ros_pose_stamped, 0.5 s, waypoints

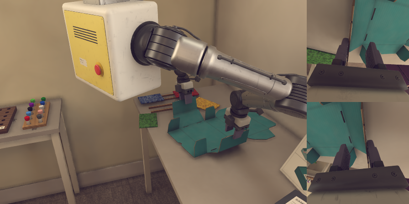R 401 -227 922, 5 20 -98, -22 -95 -21, 40. L 481 129 922, -5 -20 -98, -22 -95 21, 40. Base. Camera -461 -801 1565, 55 71 -44, 77 -63 -6
right_pose: {position: {x: 0.4010, y: -0.2271, z: 0.9221}, orientation: {x: -0.988, y: 0.113, z: -0.014, w: 0.103}}
right_gripper: {position: 0.0404}
left_pose: {position: {x: 0.4809, y: 0.1287, z: 0.9219}, orientation: {x: 0.988, y: -0.112, z: -0.012, w: 0.104}}
left_gripper: {position: 0.0404}
base: {forward: 0.0000, left: 0.0000, turn_left: 0.000}

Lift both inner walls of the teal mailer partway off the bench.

right_pose: {position: {x: 0.4163, y: -0.1593, z: 0.9454}, orientation: {x: -0.988, y: 0.113, z: -0.013, w: 0.103}}
right_gripper: {position: 0.0401}
left_pose: {position: {x: 0.4650, y: 0.0610, z: 0.9455}, orientation: {x: 0.988, y: -0.112, z: -0.013, w: 0.104}}
left_gripper: {position: 0.0401}
base: {forward: 0.0002, left: -0.0001, turn_left: 0.000}
